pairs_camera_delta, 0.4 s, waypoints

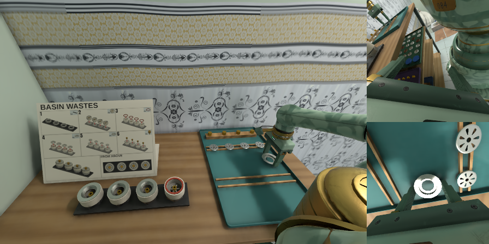R 380 153 652, 0 84 55, -8 -54 84, 65. L -142 434 293, 84 21 50, -6 95 -31, 110. Base. Head -43 33. Camera 505, 0 -84 -54

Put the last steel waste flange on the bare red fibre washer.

R: position x=-3 y=-12 z=-9 rotation rx=-0.2 ry=+0.0 rz=+0.0 grip=-6 | L: position x=+0 y=+0 z=+0 | base forward=+0 left=+0 turn_left=+0.0
